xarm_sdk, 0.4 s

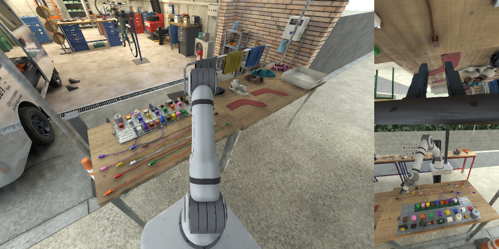R 578 -489 94, 0 -71 -70, 100 -5 5, 24. Base. Camera -7 105 708, 60 -39 -70, -54 -84 0
arm.set_servo_cartesian([578.4, -489.0, 93.8, 176.0, 45.3, 84.5])
arm.set_gripper_position(189)
base.move(0.0, 0.0, 0.0)

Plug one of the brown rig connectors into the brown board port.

arm.set_servo_cartesian([577.3, -502.5, 57.6, 179.5, 51.3, 90.1])
